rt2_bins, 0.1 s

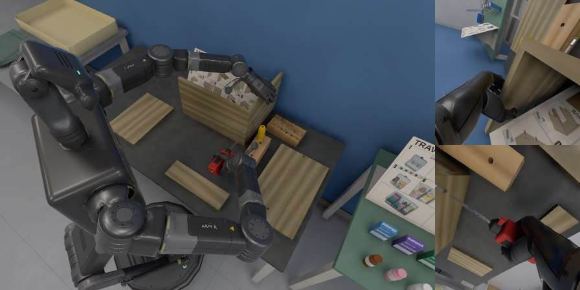R 400 36 117, -31 91 -26, 15 -22 -96, 2, tips 16 35 121, 20 57 122, 6 47 120, -12 51 119, -27 74 108. L 718 144 225, 47 22 -86, -31 95 8, 48, tips 15 -16 124, 21 -79 126, 4 -79 125, -13 -79 122, -27 -80 109. Base. Camera 122 -471 1050, 28 49 -83, 87 -50 0

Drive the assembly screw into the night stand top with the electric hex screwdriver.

0 128 128 128 128 128 128 255 128 128 128 128 128 128 128 128 128 128 128 128 128 128 128 128 128 128 128 128 128 148 128 127 128 128 130 128 128 130 128 128 130 128 128 132 128 128 128 128
